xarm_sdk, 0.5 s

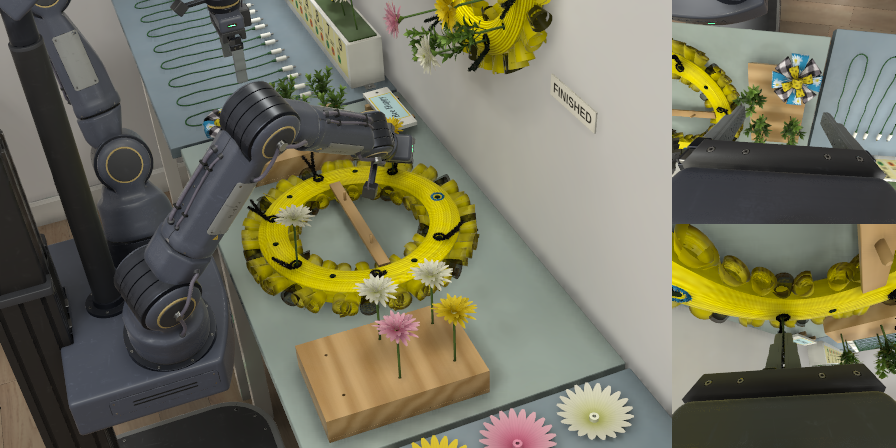R 555 57 88, 37 63 -68, -85 52 2, 2. L 325 302 235, 0 0 -100, 0 100 0, 110. Base. Camera 59 -1426 1136, 19 77 -61, 94 -31 -10
right.set_servo_cartesian([555.3, 56.7, 88.5, 178.4, 46.8, -122.5])
right.set_gripper_position(14)
left.set_servo_cartesian([325.3, 301.9, 234.5, -180.0, -0.1, -180.0])
left.set_gripper_position(850)
base.move(0.0, 0.0, 0.0)

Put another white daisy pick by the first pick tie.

right.set_servo_cartesian([552.7, 52.2, 93.3, 178.4, 46.8, -122.5])
right.set_gripper_position(200)
left.set_servo_cartesian([325.6, 301.9, 234.4, -180.0, -0.1, -180.0])
base.move(0.1, 0.0, 0.0)
